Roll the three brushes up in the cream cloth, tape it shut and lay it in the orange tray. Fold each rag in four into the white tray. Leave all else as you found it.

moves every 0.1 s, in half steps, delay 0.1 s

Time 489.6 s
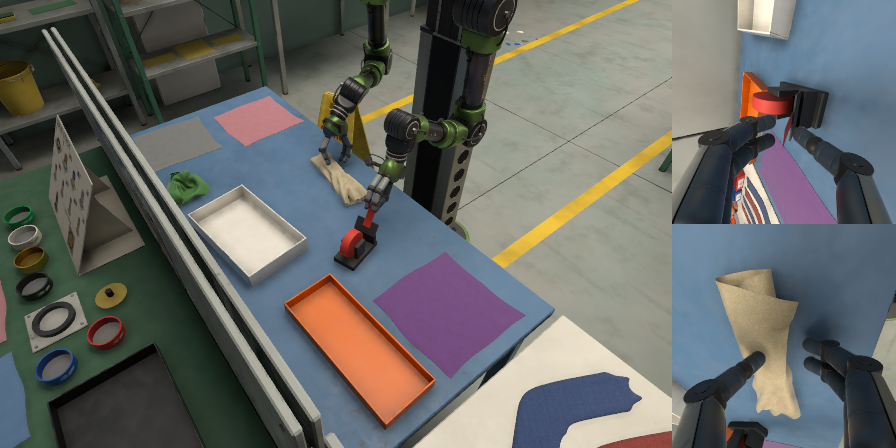C546 R495723548497595469583520552041t500471646i512529647m488529646e539686656 L523703465455562435536579550018t500518645i512483646m488484646e602691542

Lt500499500i500501500m500501500
Lt500495498i500504499m500504499
Lt500500501i500499501m500499501
Lt500498500i500502500m500501500
Lt500500502i500501501m500501501
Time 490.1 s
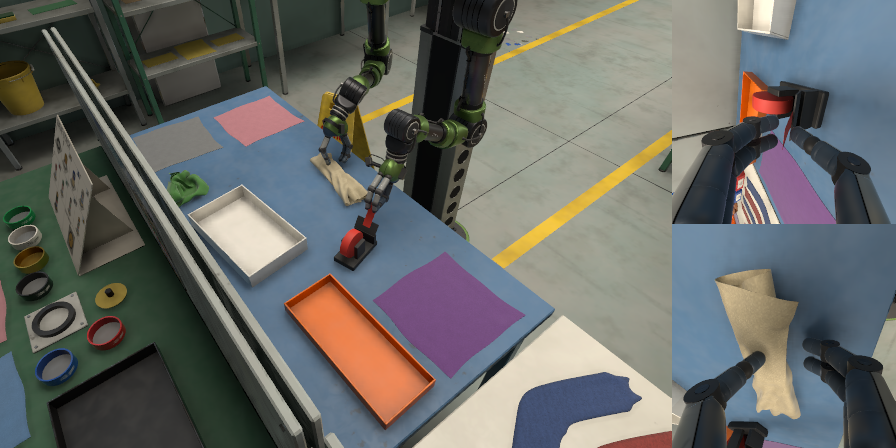C546 R495723548497595469583520552041t500471646i512529647m488529646e539686656 L523703465455562435536579550011t500515644i512486646m488487646e602691542

Lt500498499i500503499m500502499
Lt500493497i500506498m500506498
Lt500498500i500501500m500501500
Lt500496499i500503499m500503499
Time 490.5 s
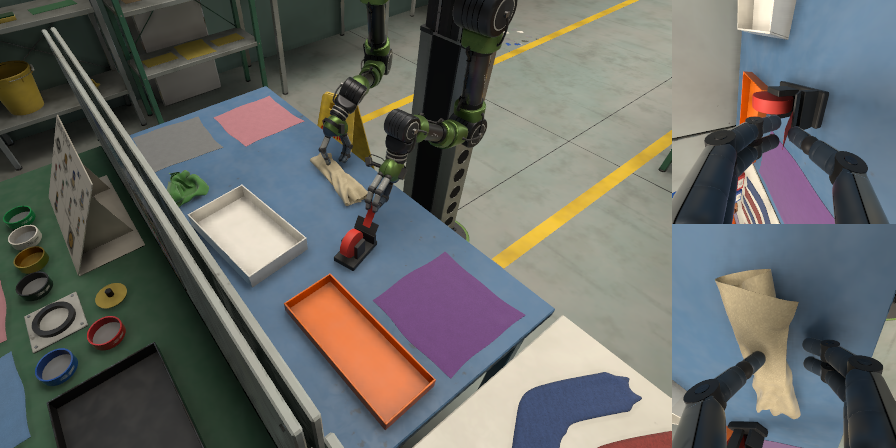C546 R495723548497595469583520552041t500471646i512529647m488529646e539686656 L523703465455562435536579550005t500511644i512489645m488489645e602691542

Lt500504502i500498501m500497501
Lt500498499i500503499m500502499
Lt500501501i500500501m500500501
Lt500498499i500501500m500501500
Lt500494498i500504499m500504499
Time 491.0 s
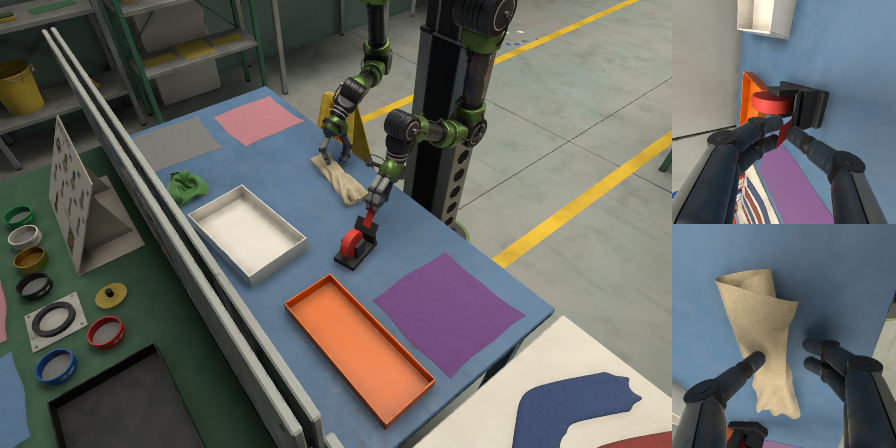C546 R495723548497595469583520552041t500471646i512529647m488529646e539686656 L523703465455562435536579550004t500511644i512490646m488490646e602691542

Lt500500501i500499501m500500501
Lt500499500i500501500m500501500
Lt500496499i500504499m500504499
Lt500490495i500509496m500509496
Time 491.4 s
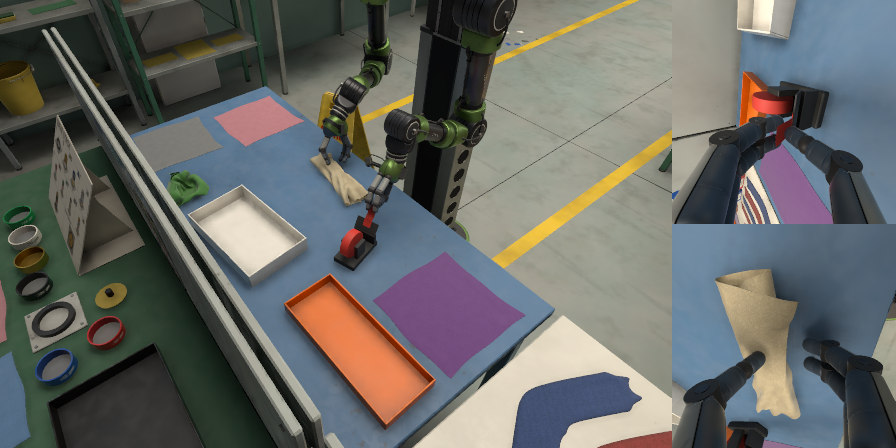C546 R495723548497595469583520552041t500471646i512529647m488529646e539686656 L523703465455562435536579550001t500509644i512491646m488491646e602691542

Lt500491496m500508497
Lt500493497i500506498m500506498
hold
hold
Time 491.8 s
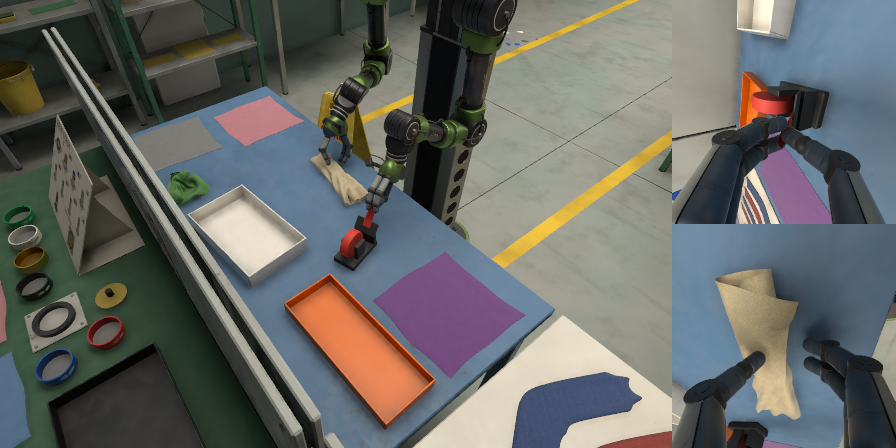C546 R495723548497595469583520552041t500471646i512529647m488529646e539686656 L523703465455562435536579550000t500505643i512495645m488496644e602691542

Lt500493497i500506498
hold
Lm500505498
Li500506497
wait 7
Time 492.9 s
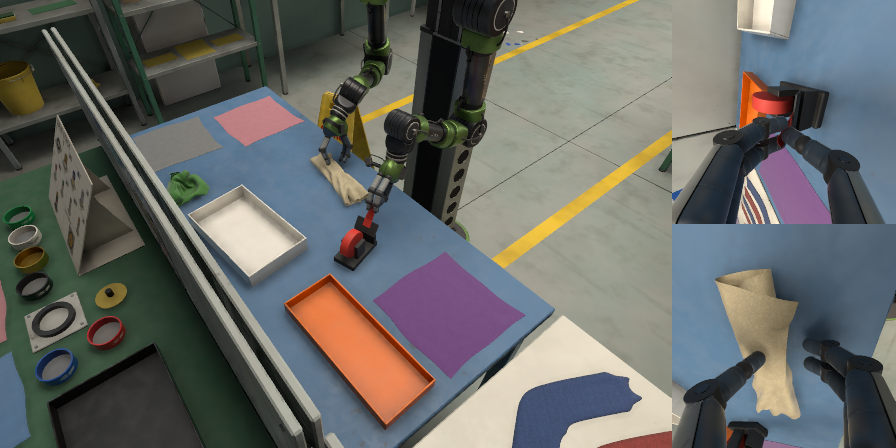C546 R495723548497595469583520552041t500471646i512529647m488529646e539686656 L523703465455562435536579550000t500506643i512495645m488496644e602691542

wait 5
L501498502
hold
L500496500
L500494500498500501500
L499492498497500502500
L498490497
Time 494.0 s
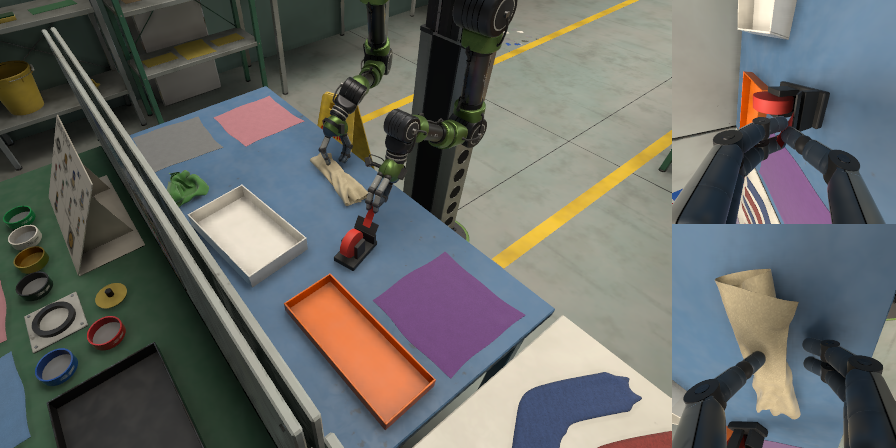C546 R495723548497595469583520552041t500471646i512529647m488529646e539686656 L523703465455562435536579550000t500506643i512495645m488496644e602691542

L498488497498502504500
L498488497496502505500
L498486497t500492496i500506497
L499486498495500503500
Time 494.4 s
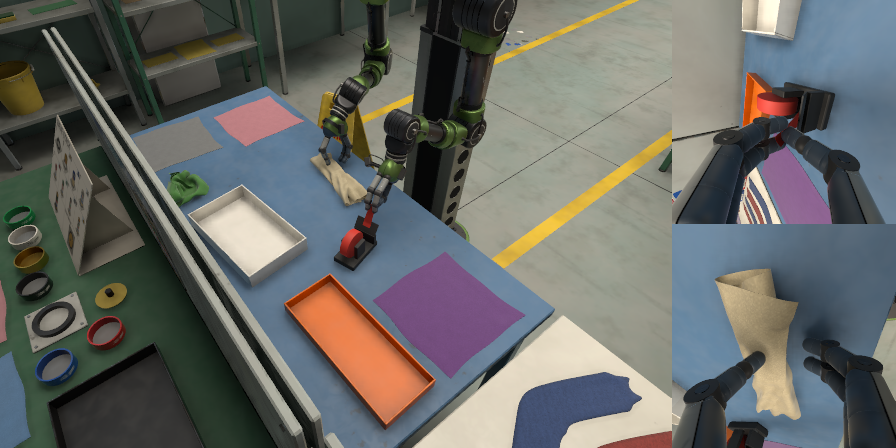C546 R495724548497595469583520552041t500471646i512529647m488529646e539686656 L522702463453560435535580549000t500506643i512496645m488496644e602691542

L498484497495500503500
L499482498495500503500
L499482498495500503500
L499484498495500503500
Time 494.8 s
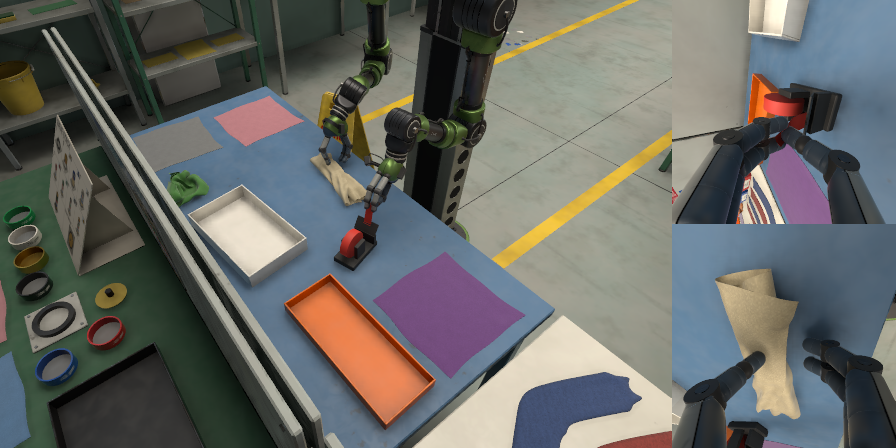C546 R495723548497595469583520552041t500471646i512529647m488529646e539686656 L522700463452557433533582547000t500506643i512496645m488496644e601691542

L499486498495500503500
L500486500493500504500
L500488500
L501488502494500506500
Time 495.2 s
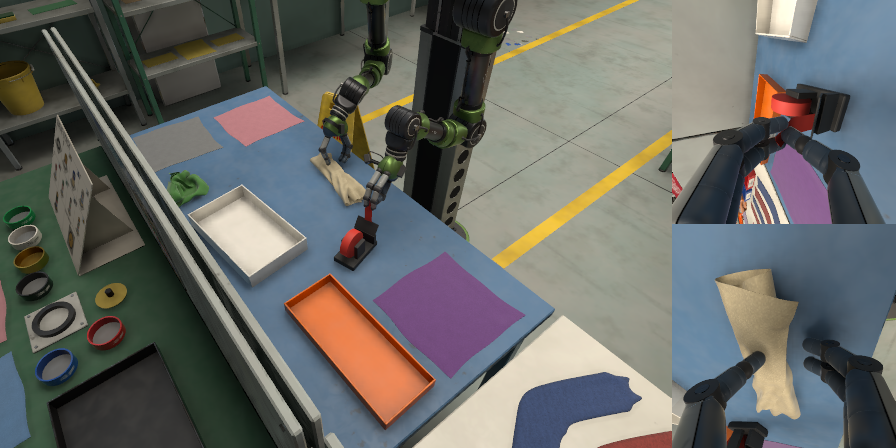C546 R495723548497595469583520552041t500471646i512529647m488529646e539686656 L521697462451554432532584544000t500506643i512496645m488496644e602691542

L501488502494500506500
L501488502494500506500
L503486501493500504500
L501488502495500503500
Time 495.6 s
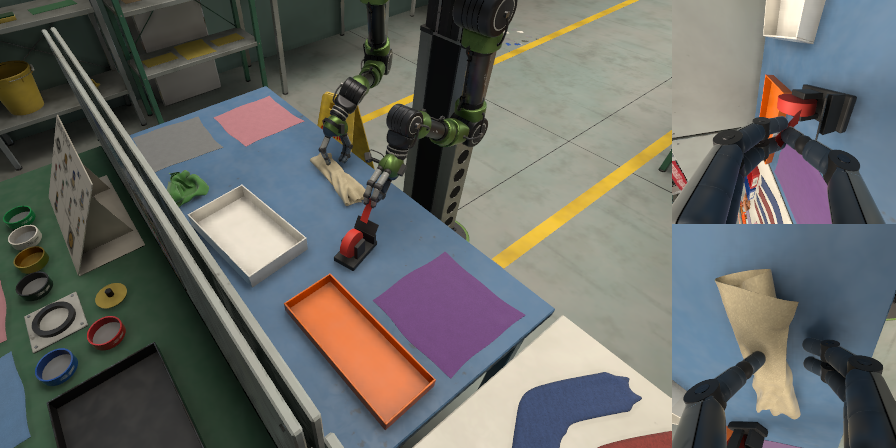C546 R495723548497595469583520552041t500471646i512529647m488529646e539686656 L521695462450551430529586541000t500506643i512495645m488496644e603691543

L502490503495500503500
L501494502
L501494502497500502500
hold
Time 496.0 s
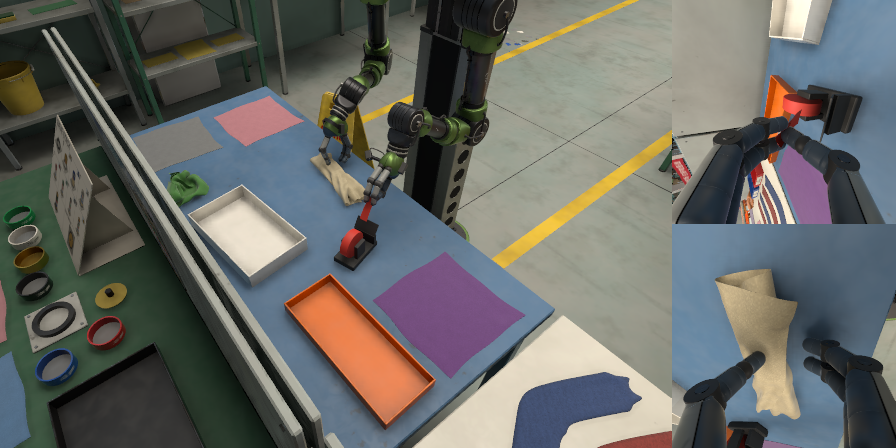C546 R495723548497595469583520552041t500471646i512529647m488529646e539686656 L521693462449548428528588539000t500506643i512495645m488496644e604691544

hold
hold
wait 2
R501496502i500499500m500499500 L503498508
R501494502t500501500m500500501 L502498515498502501500
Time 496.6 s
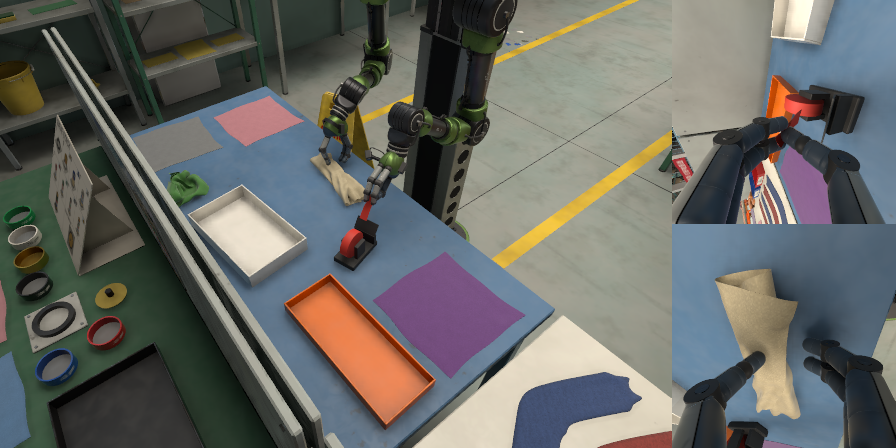C546 R495723548497595469583520552041t500471646i512529647m488529646e539686656 L521693462449547428527588538000t500506643i512495645m488496644e604691544

R501488502t500505499i500496499m500497500 L506496532498506501500
R500484500t500502500i500498500 L507494545498508504500
R500480500t500504499i500496499m500497499 L508494561498510504500
R497478499501500497500t500501500i500498500m500497500 L506496570496512505500
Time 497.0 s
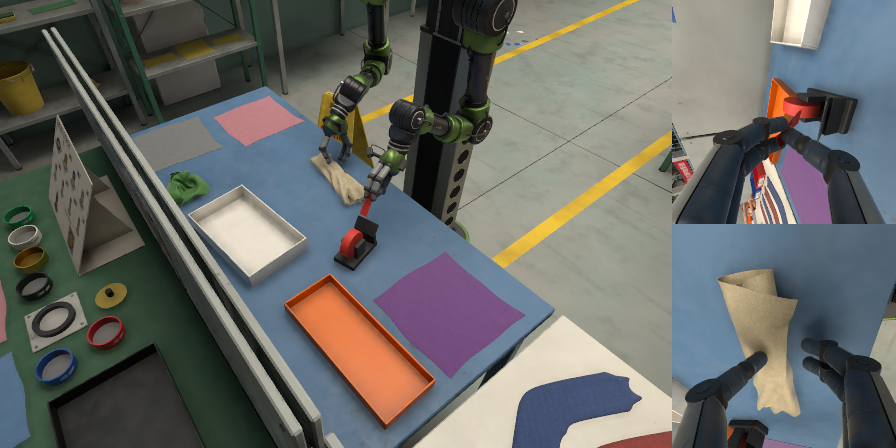C546 R495722548497595469583520552036t500474645i512526647m488527647e539686656 L522692466447546429528589537000t500506643i512495645m488496644e608690546

R495478496t500504499i500497499m500497499 L503500576495514503500
R493480493501498494500t500502500i500498500m500497500 L500504575496514505500
R492482491500498493500t500502500m500499500 L496508576496514505500
R490484488501498490500t500505499i500495499m500496499 L493512575496514505500
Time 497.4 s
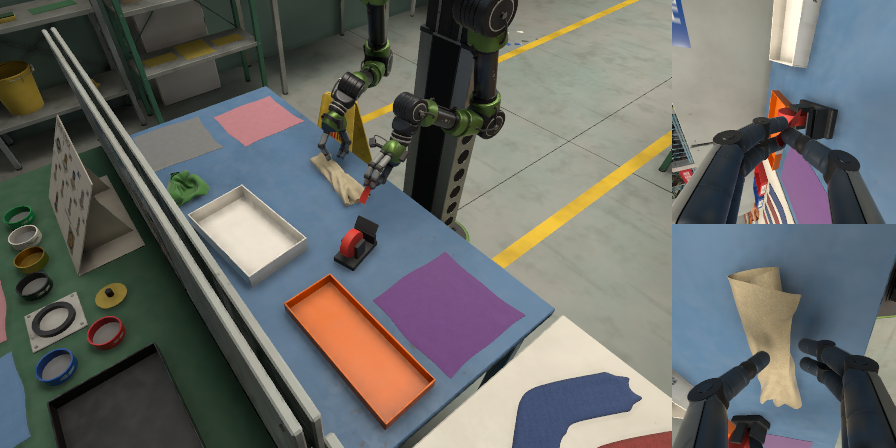C546 R495719548498595469583519552031t500476645i512524646m488524646e539686653 L522692477441543431528590533000t500506643i512496645m488496644e619687550

R488486484501500487500t500500501i500499500m500500501 L489518576496514505500
R487488482501500487500t500504499i500497499m500497499 L488520574496514505500
R487488480500498486500t500501501i500499501m500499501 L487522572496514505500
R487488480502498485500t500502500i500499500m500499500 L487522572496514505500
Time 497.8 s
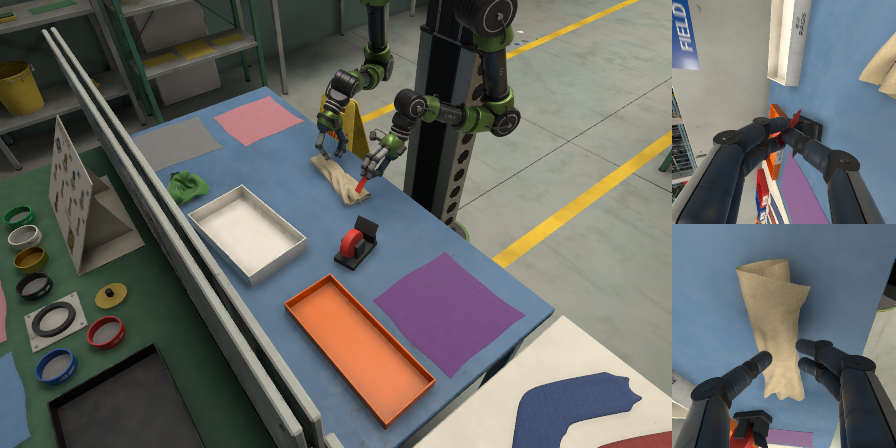C546 R493716545505595469584512553026t500478645i512521646m488522646e539688647 L520695492434539436528592528000t500506643i512496645m488496644e629684547

R486490478502498485500t500505499i500496500m500496500 L485524573496514505500
R487490475502498485500t500504500i500496500 L484526572496516505500
R489492471504496483500m500496500 L482530568498516504500
R491494468503494482500t500503501i500496500m500496500 L480534565498514504500
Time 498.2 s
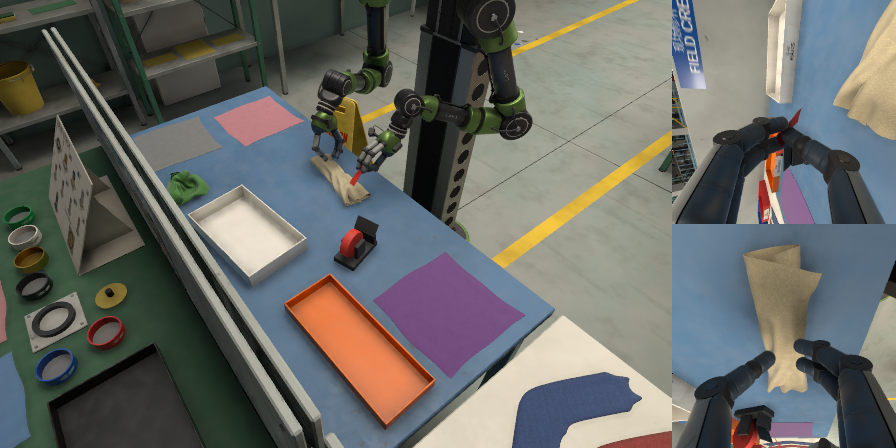C546 R491715542513595470584505554020t500482645i512519646m488520646e536690639 L517698503429536439527593524000t500505643i512496645m488496644e636682539

R495498463503492479500i500496501m500496501 L478538563498514504500
R498502459504492476500t500504500i500496500m500496500 L478542559498514504500i500506498
R499502458504492476500t500503500i500496500m500495500 L478542552498512504500
R499502461505492478500i500498499m500498499 L480538543498510504500
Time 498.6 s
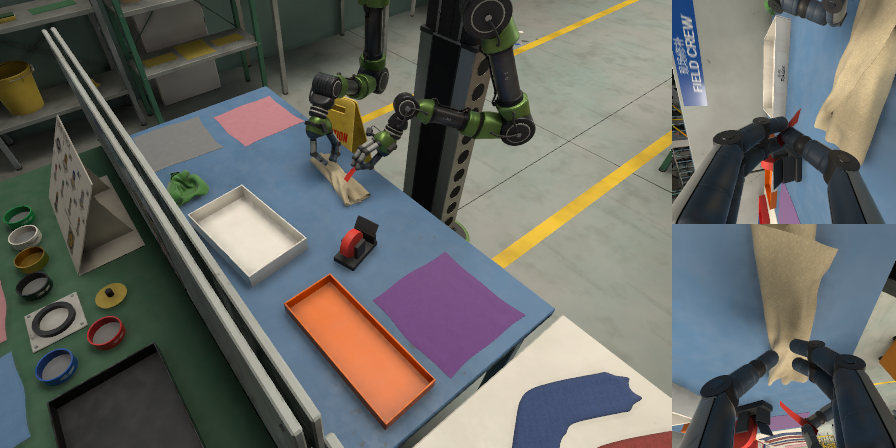C546 R490714535527593474582493557011t500486645i512514647m488515647e531691629 L513705515423533446527594519000t500505643i512496645m488496644e636682531

R501502468504494483500t500505498i500496498m500496498 L484530534498508504500
R502502480502496489500t500501500i500499500m500499500 L489520524
R502500489501498494500t500505498i500497499m500496499 L495510515500504500500
Rt500508496i500494498m500494498
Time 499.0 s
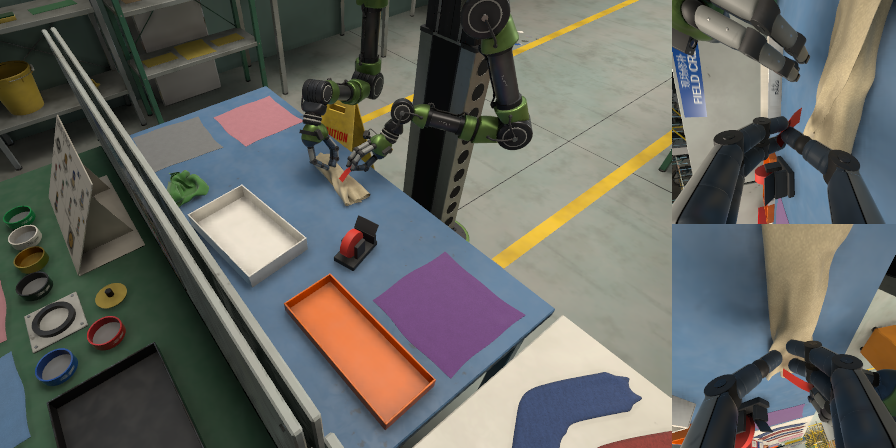C546 R490715529538590477578482560004t500490644i512511645m488511645e526691621 L510711521420531449526595517000t500505643i512496645m488496644e634683527

Rt500499501i500499501m500499501
Rt500500501i500500501m500500501
R501500502t500494503i500503502m500502502
hold
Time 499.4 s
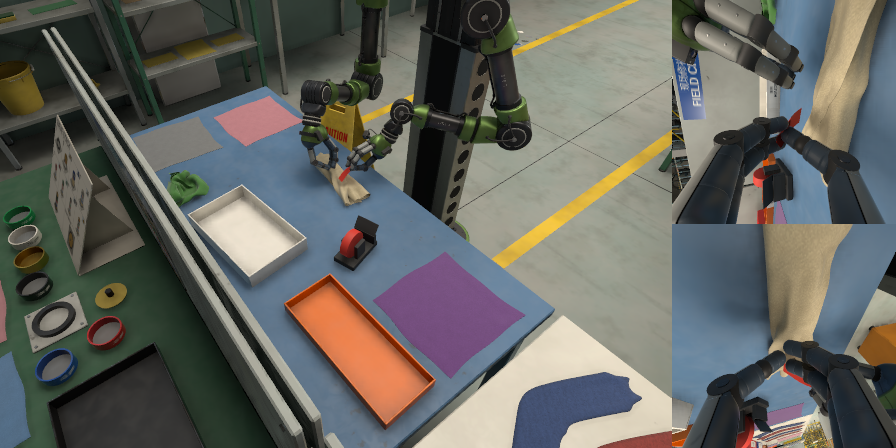C546 R490715528539590478578481560000t500492644i512509646m488509646e526691620 L509711522419531450526595517000t500505643i512496645m488496644e633683527

hold
L500502500
L500504500
L501508502498500501500
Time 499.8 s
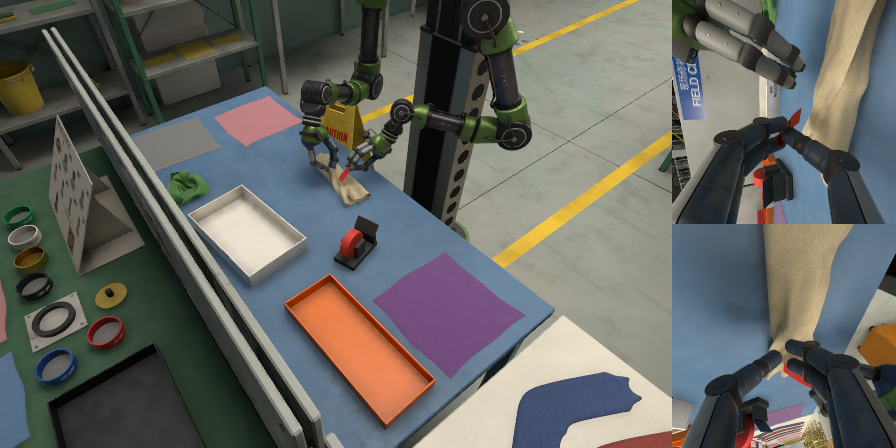C546 R490715528539590478578481560004t500489645i512510646m488510647e526691620 L509711522419531450526595517000t500505643i512496645m488496644e633683527

L501508502
L503510501
L503510501
hold
